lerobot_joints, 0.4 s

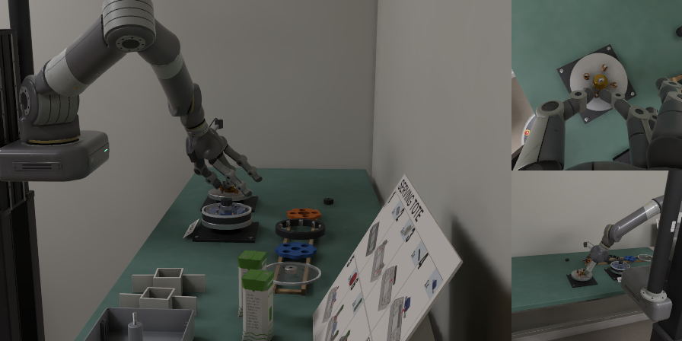R joints 48 60 76 141 85 -44 -33, 457 213 72, 30 37 -88, 85 -52 7, 7, tips 0 -17 175, 30 106 170, 0 14 178, -30 106 171. Torso joints 795. Base. Camera 640 -1629 519, -5 97 -22, 100 5 0
{"j1.pos": 47.8, "j2.pos": 60.2, "j3.pos": 76.0, "j4.pos": 141.1, "j5.pos": 85.1, "j6.pos": -44.2, "j7.pos": -33.2, "grip.pos": 5, "thumb_x.pos": 0.0, "thumb_y.pos": -16.8, "thumb_z.pos": 175.4, "index_x.pos": 30.3, "index_y.pos": 106.3, "index_z.pos": 169.7, "middle_x.pos": 0.0, "middle_y.pos": 13.9, "middle_z.pos": 177.6, "ring_x.pos": -30.3, "ring_y.pos": 106.2, "ring_z.pos": 170.6, "t1.pos": 794.5, "forward.pos": 0.0, "left.pos": 0.0, "turn_left.pos": 0.0}

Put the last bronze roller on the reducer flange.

{"j1.pos": 47.3, "j2.pos": 61.0, "j3.pos": 75.0, "j4.pos": 141.1, "j5.pos": 83.4, "j6.pos": -44.6, "j7.pos": -32.1, "grip.pos": 0, "thumb_x.pos": 0.0, "thumb_y.pos": -13.6, "thumb_z.pos": 174.4, "index_x.pos": 30.3, "index_y.pos": 106.4, "index_z.pos": 169.6, "middle_x.pos": 0.0, "middle_y.pos": 8.7, "middle_z.pos": 175.8, "ring_x.pos": -30.3, "ring_y.pos": 106.3, "ring_z.pos": 170.6, "t1.pos": 794.0, "forward.pos": -0.2, "left.pos": 0.0, "turn_left.pos": 0.0}
